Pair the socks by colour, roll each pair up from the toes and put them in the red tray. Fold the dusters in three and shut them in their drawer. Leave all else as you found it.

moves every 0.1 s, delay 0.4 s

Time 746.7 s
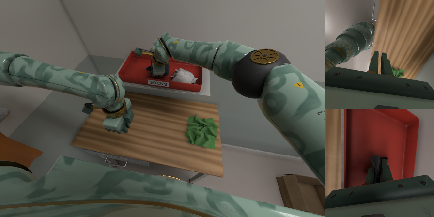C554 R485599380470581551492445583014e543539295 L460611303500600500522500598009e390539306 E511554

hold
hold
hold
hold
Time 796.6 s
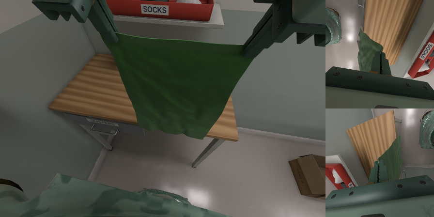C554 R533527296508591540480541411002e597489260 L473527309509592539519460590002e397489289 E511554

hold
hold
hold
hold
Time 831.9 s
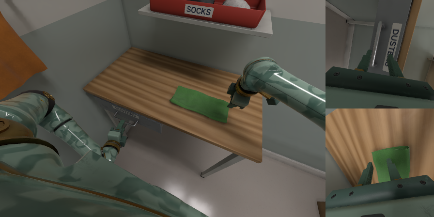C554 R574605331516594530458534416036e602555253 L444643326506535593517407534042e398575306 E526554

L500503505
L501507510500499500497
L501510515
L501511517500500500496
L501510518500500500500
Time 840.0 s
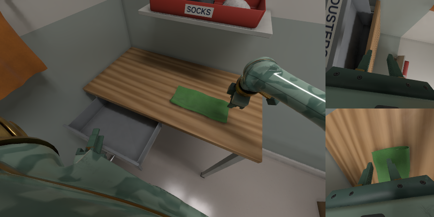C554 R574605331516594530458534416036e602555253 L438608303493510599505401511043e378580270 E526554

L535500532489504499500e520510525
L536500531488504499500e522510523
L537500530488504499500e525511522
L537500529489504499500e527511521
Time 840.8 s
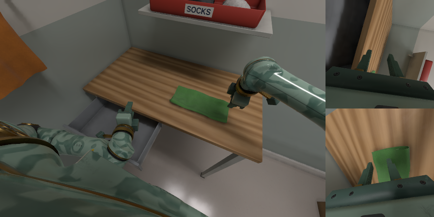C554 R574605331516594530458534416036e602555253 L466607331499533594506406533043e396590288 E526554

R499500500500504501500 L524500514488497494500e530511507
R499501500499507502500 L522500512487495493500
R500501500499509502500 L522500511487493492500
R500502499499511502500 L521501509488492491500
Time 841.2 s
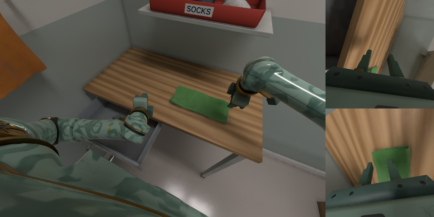C554 R574605331516594530457534416036e602555253 L479608340503548588505412548043e408594294 E526554

R499502499499512503500 L520500509488492491500
R498502499499514503500 L519500508488492491500
R499502500499515503500 L518500507488491491500
R499502500499516504500 L517500506488491491500
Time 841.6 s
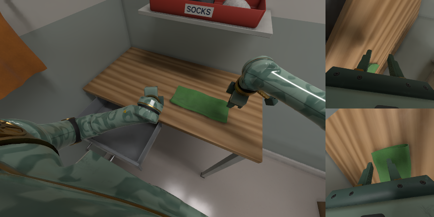C554 R574606331516595527448532421036e601554255 L489608346502563577492423563043e423600294 E526554

R499502500499516504503 L517500505488492492500
R498502500499516503500 L516500505488492492500
R498502499499516503500 L516500505488492491500e530498501
R499502499499516504500 L516500505488492491500e528496502
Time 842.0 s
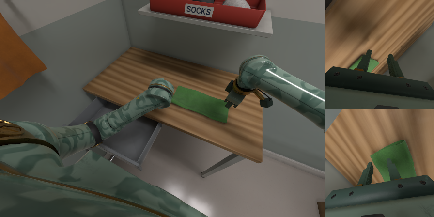C554 R573607331517596522431528433036e598554257 L497609349502576565474438574043e438603293 E526554

R499503500499515504500 L515500504489491492500
R498502500499515504500 L514500504489490494500
R498502499499516504500 L512500504489489496500
R498502500499516503500 L511500504490487497500
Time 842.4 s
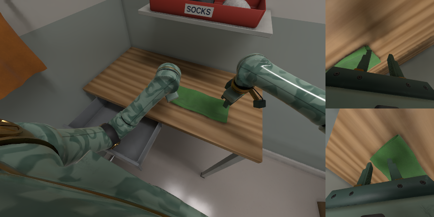C554 R573608331517597517416523451039e596553259 L504609351505586550458456580043e452602293 E526554

R498503500499516503503 L511501504490486498500
R498502500499516504500 L510502504490487499500
R499502500499516504500 L509502503491487500500
R498502500499515504500 L509502502492487500500
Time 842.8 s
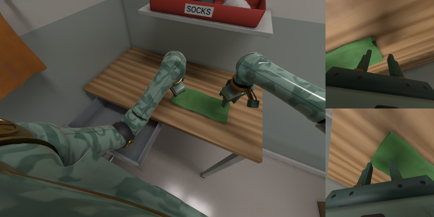C554 R572609331514598512405517472039e594553260 L510609353506593536443474578043e465599292 E526554

R497502499499515503500 L508502502492488499500
R498502499499516504500 L507502502492490499500
R498502500499516504500 L506502501493491499500
R498503500498516504500 L506501501494491499500
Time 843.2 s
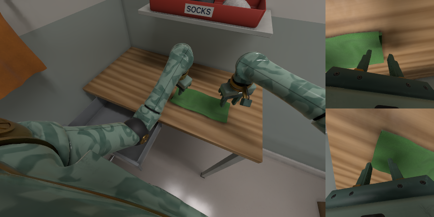C554 R571610331511599507401511495042e593553262 L514610355501597523428485568043e476593292 E526554

R498502500499515503500 L505501501494492500500
R498501500499514503500 L504501501495493500500
R498501500499512503500 L503501501496493499500
R498501500499510502500 L502501500496494499500
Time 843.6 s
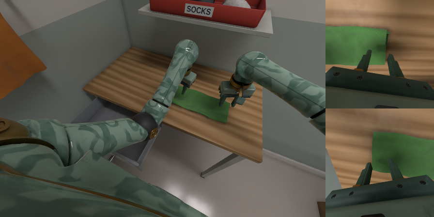C554 R570612331506600503402506518042e591553263 L517612355500599511419493558043e482587294 E526554

R498501500500508502500 L502500500497496499500
R499501500500506502500 L502501500497497500500
R500501499500505501500 L502500500498497500500
hold
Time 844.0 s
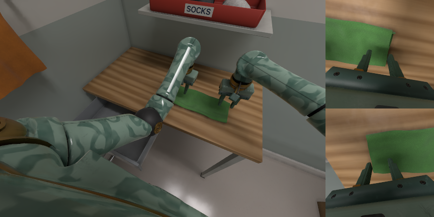C554 R570612332502600500407502536042e590553263 L519612356500600504413498549043e485584296 E526554

hold
L499500499
R500499500
R499501500 L500501499
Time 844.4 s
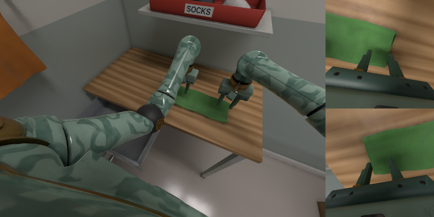C554 R569613332500600500410500545042e590553263 L520613356500600500411500545043e486582297 E526554

R498505499 L500505499
R498509498 L500510499e491505504
R497512498 L501513499
R497513498500500501500 L501514500
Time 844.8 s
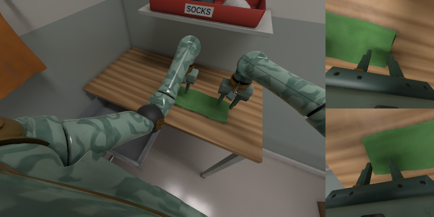C554 R569613332500600500410500545042e590553263 L520613356500600500411500545043e485582297 E526554

R497512498 L501513499
R498509499 L500510499
R498504499
L500501500
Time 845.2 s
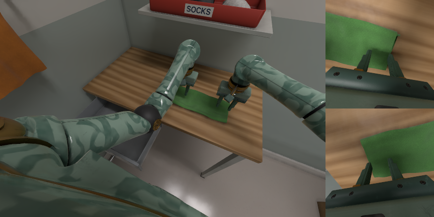C554 R568617331500600500410500545042e589556263 L520617356500600500411500545043e482584298 E526554

hold
hold
R500500500
R500501500 L500501499
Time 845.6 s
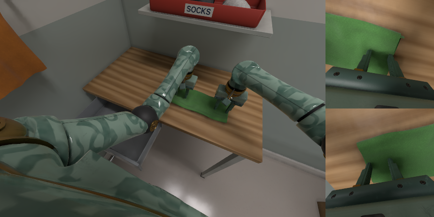C554 R568621331500600500410500545042e589557263 L520621356500600500411500545043e480585298 E526554

R500503499 L500502499
R499503499 L500503499
R499503499 L500503500
R499503500 L499503500
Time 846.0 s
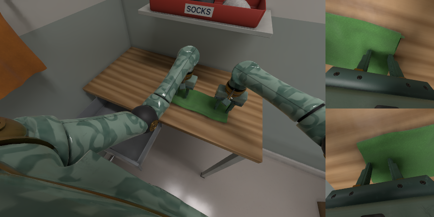C554 R568621331500600500411500545042e588557263 L521621356500600500411500545043e480585298 E526554

R500503500 L500503499
R500504500 L500503500
hold
hold
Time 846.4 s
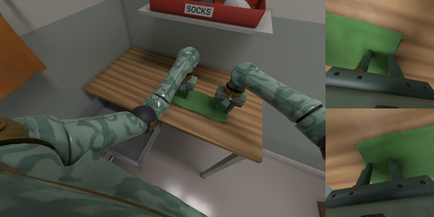C554 R568622331500600500410500545042e588558263 L521622356500600500411500545043e480586299 E526554

hold
R500503499
R499503500500500500496 L500503499499500499496
R498502500 L501502499
R497502501500500501496 L502502498500500500496
R497503501 L504503498
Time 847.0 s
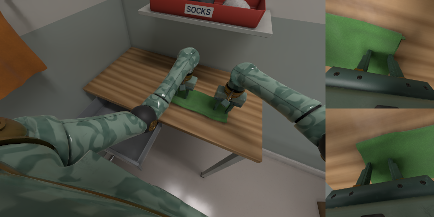C554 R568622331500600500410500544042e588558263 L521622356500600500411499545043e480586299 E526554

R496503501500500501496 L504503498499500499496
R496502501 L504502498
R496502502500500500496 L504502498499500499496
R496503502 L504503497
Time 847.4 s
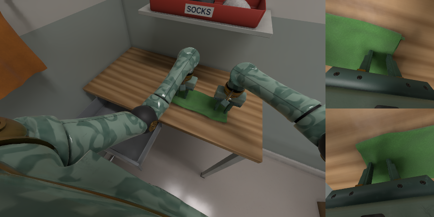C554 R568622332500600500410500544035e588558264 L521622356499600501411499545036e480586299 E526554

R496503501500500501496 L503503497500500500496
R496502501 L503502498
R496503501500500501496 L504503498499500499496
R496503501 L504503498
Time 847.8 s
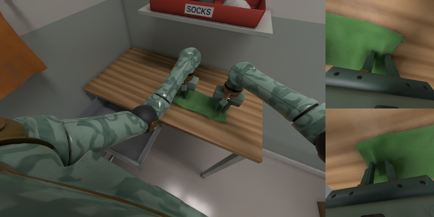C554 R566622332501600500410501544028e586558264 L522622355500600500411500545028e481585299 E526554

R496502501500500501496 L503503498499500499496
L502503498
R498503501500500500496 L502503498500500500496
hold
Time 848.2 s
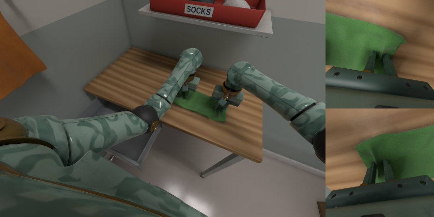C554 R565622333500600500410500545020e586558265 L523622355500600500411500545021e481585299 E526554

R499503500500500501496 L501503498499500499496
R499503500500500501500 L501502499499500499500
R499503500500500500497 L501502499499500500497
hold
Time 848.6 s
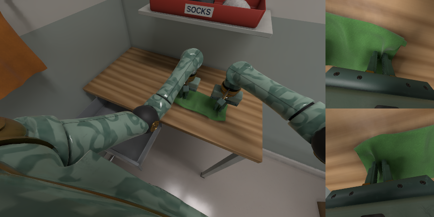C554 R565622333501600500410501544013e585558265 L524623355499600501411499545014e481585298 E526554

L500502499500500500497
hold
R500504499500500501497
hold
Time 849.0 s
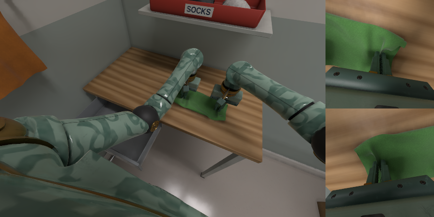C554 R565622333500600500410500544009e585558265 L524623355499600500410499545004e482585298 E526554

hold
L500502499499500500505
R500504499
R502501498 L499499500
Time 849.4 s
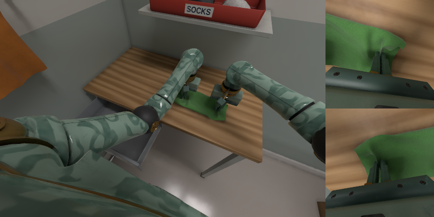C554 R564622333499600501410499544007e585558265 L524623355500600501411499545002e481585298 E526554

R504500497 L496497501
R508500495 L492497503
R511500494 L489498505
R512501494 L488499506
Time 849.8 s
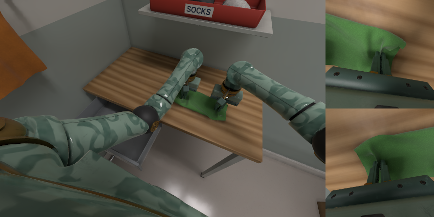C554 R565622333499600501410499544006e586558265 L524622354500600500411500545002e482585298 E526554

R512502495 L488499506
R512501495 L487500506
R513501495 L487501506502499502505
R513502495498501497497
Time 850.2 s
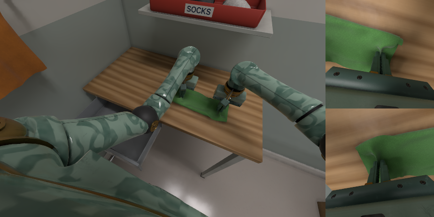C554 R567621331498600501410498544004e589558263 L521621356501600499411502545003e481585298 E526554

L489500505502498504505
hold
L489500505502498504505
hold
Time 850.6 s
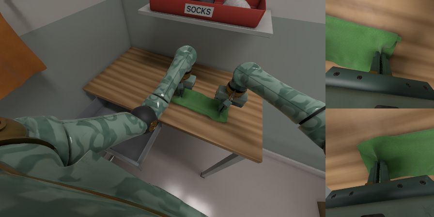C554 R567621331496600502410496543004e590558262 L520622356504600498411504546004e480586298 E526554

R512502496498502495505
hold
R512501496498501496505
R512501496499501496500
hold
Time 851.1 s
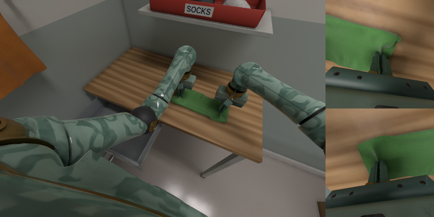C554 R567621331496600501410496543004e590558262 L520621356504600498411504546005e480586298 E526554

hold
R509501498498502496510 L492500504502499505510
R507501499498502496524 L494500503502499505523
R500499500 L500498500
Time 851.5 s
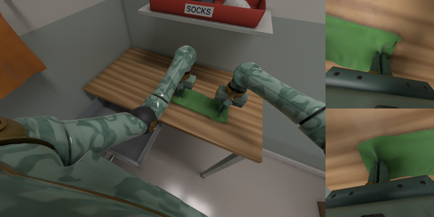C554 R567621331496600502410496543004e590558262 L520621356504600498411504546005e480586298 E526554

R501495499499500499512 L500495500500499501512
R501492499 L499492500
R500489499500500499504 L500489499500500500504
R497485500 L502485498
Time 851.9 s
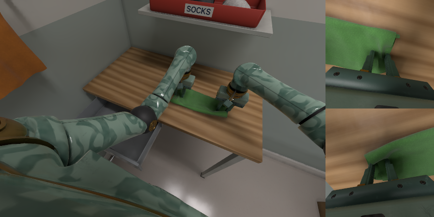C554 R569622330499600500410499545028e590558262 L519621357500600500411500545028e480586298 E526554

R496484501 L504483498
R497489501 L503489498
L501496499
R500499500
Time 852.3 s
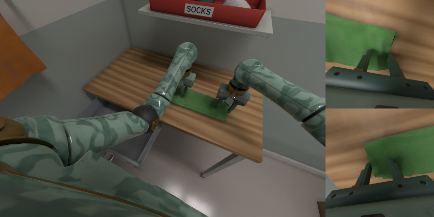C554 R569617330500600500410500544044e590556262 L519617357500600500411500545044e482584298 E526554

hold
R499499500 L500499499
R496501500 L503501497
R492503501500500500496 L506503494501500500497
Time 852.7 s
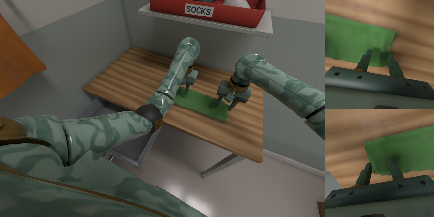C554 R568615331500600500410500544044e590554263 L519614356500600500411500545044e484583297 E526554

R490505502 L507506492
R489507502 L507507491
R490509502 L506509492
R492510501 L505510494
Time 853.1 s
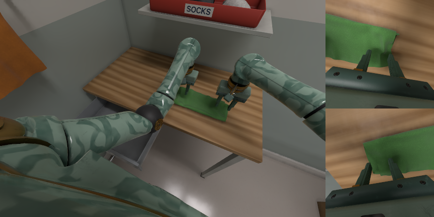C554 R567615331500600500410500544042e589555263 L521615355500600500411500545041e485583297 E526554

R494509500 L504510495
R496508499 L502509497
R499505499 L500505498
R500502500 L500502499
